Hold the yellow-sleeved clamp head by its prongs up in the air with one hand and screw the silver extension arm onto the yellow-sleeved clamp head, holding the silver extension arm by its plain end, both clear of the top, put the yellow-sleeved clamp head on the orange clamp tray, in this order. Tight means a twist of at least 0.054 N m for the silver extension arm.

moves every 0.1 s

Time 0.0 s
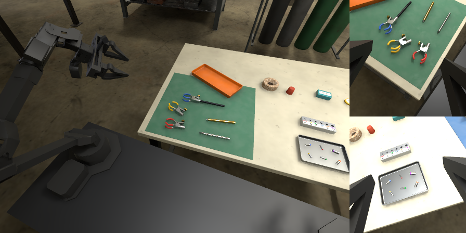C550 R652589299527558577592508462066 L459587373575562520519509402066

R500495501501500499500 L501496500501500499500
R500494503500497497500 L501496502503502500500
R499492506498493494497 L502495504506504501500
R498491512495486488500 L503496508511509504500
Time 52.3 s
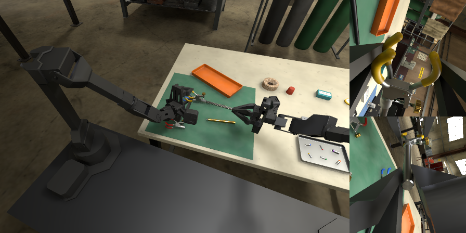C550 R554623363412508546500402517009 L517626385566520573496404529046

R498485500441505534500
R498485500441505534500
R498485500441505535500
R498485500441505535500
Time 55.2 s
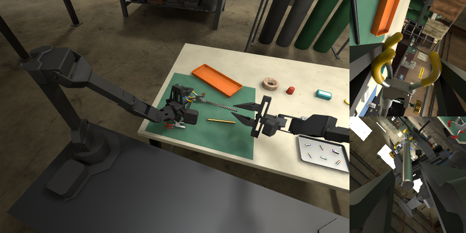C550 R554623363412509546488591459025 L517626385566520573496404529046

R498485501564495470500
R498485501566495469500
R498485501566495469500
R498485501565495469500
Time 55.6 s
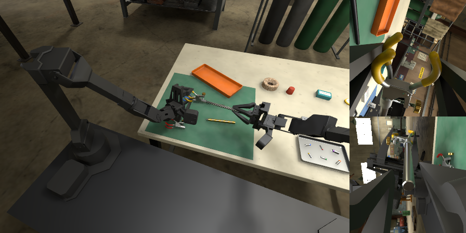C550 R554623363412508547524592530025 L517626385566520573496404529046

R498486501565495469500
R498486500565495469500
R498486500566494468500
R498486500565494468500
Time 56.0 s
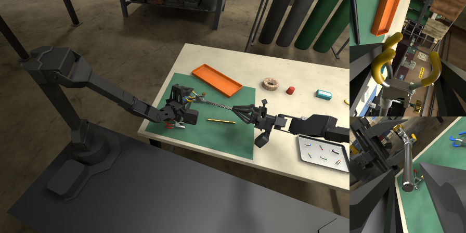C550 R554623363412508547546535581025 L517626385566520573496404529046

R498486500565494468500
R498485501566495469500
R498485501566495469500
R498485501566495469500
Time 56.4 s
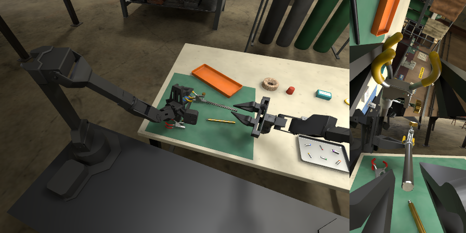C550 R554623363412508546538455581025 L517626385566520573496404529046

R498485500565495469500
R498486500565495469500
R498486500565495469500
R498486500566494468500
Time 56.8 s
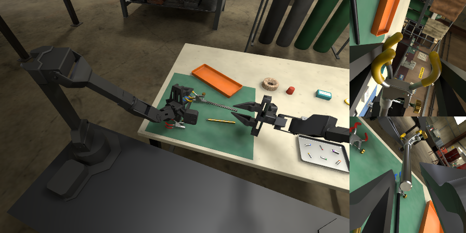C550 R554623363412508547506404528025 L517626385566520573496404529046

R498486500566494468500
R498486500566494468500
R498486500566495469500
R498485501566495469500
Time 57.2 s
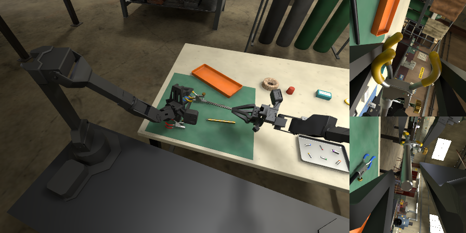C550 R554623363412508546469415457025 L517626385566520573496404529046

R498486501565495469500
R498486500565495469500
R498487500565495468500
R498487500564495469500
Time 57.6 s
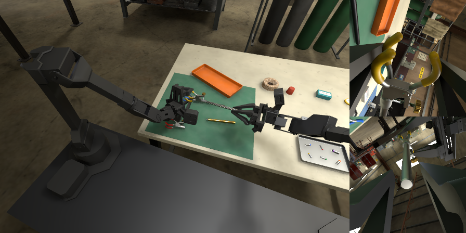C550 R554623363412508546453481414025 L517626385566520573496404529046

R498487500560495471500
R498487500553496475500
R498487500537497483500
hold
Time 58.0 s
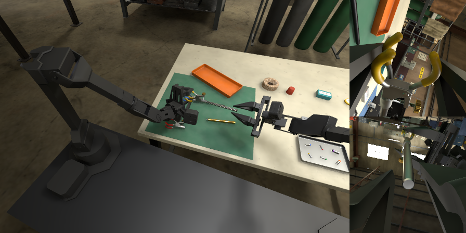C550 R554623363412508547462546420025 L517627385566520573496404529046

R498487500509499498500
hold
R498486500504499501475
hold
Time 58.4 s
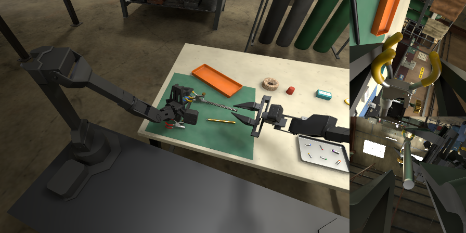C550 R554623363412508546464551422017 L517627385566520573497404529046

hold
hold
R498486500501500503500
R498486500488501509500
R498486500472502518500
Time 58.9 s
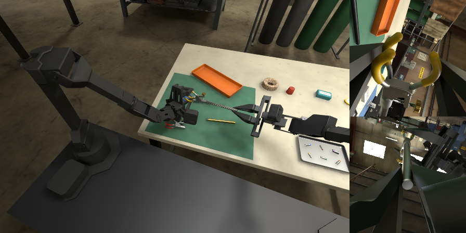C550 R554623363412508546464550422009 L517627385566520573496404529046

R498486500457503526500
R498486500448504531500
R498486500443504533500
R498486500441505534500
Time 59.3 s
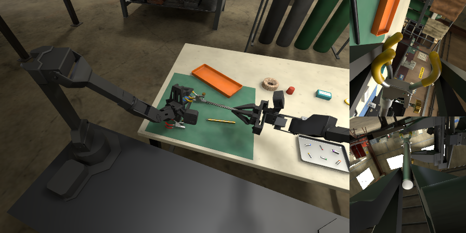C550 R554623363412508547453494412009 L517627385566520573496404529046

R498486500440505535500
R498486500440505535500
R498486500440504535500
R497486500440504535500
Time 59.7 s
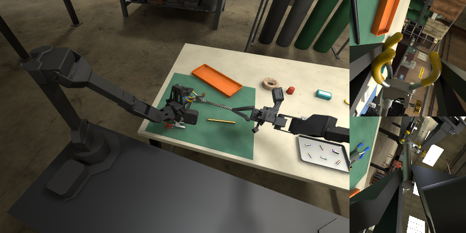C550 R554623363412508547468416456009 L517627385566520573496404529046

R497486500441504535500
R497485501441504535500
R497485501441504535500
R498485501441504535500
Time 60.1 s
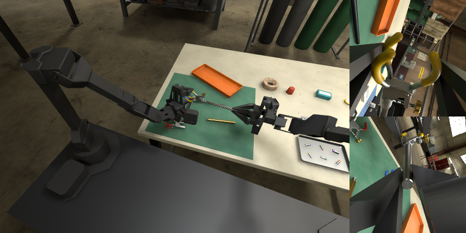C550 R554623363412508547505404526009 L517626385566520573496404529046

R497485501441505535500
R497486501441505535500
R497486501441505535500
R498486501440505535500
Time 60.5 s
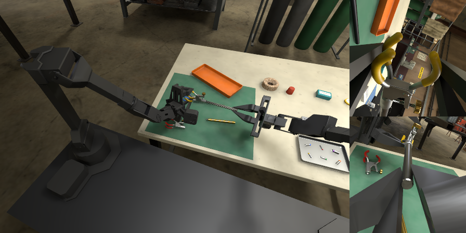C550 R554623363412508547534444575009 L517626385566519573496404529046

R497486501440505535500
R497486501440505535500
R497486501440505535500
R498486501441504535500
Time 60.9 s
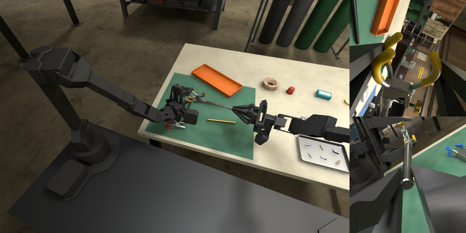C550 R554623363412508547547533582009 L517626385566519573496404529046

R498486501441504535500
R498486501441504535500
R498486501440505535500
R498486501440505535500
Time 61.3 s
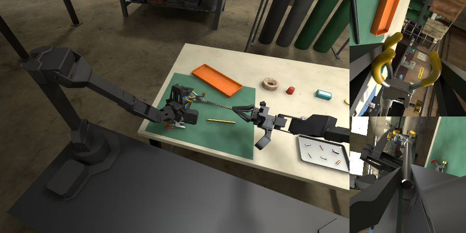C550 R553623363412508546525592532009 L517626385566519573496404529046

R498486501440505535500
R498486501441505534500
R498486501445504532500
R498486501453504528500
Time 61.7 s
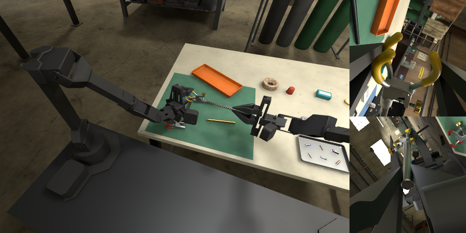C550 R553623363412508546488591461009 L517626385566519573496404529046

R498486501469502519500
hold
hold
hold
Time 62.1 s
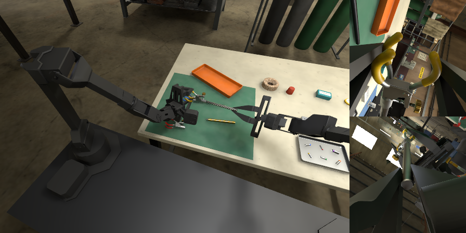C550 R553623363412508546474574437009 L517626385566520573497404529046

R498486501502500502516
hold
hold
hold
R498485501511499498500
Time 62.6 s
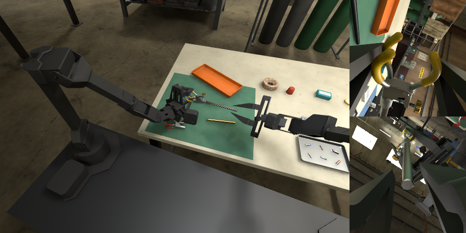C550 R553623363412508546474573437025 L517626385566520573497404529046

R498485501525498490500
R498486501542497481500
R498486501555496475500
R498486501561495471500
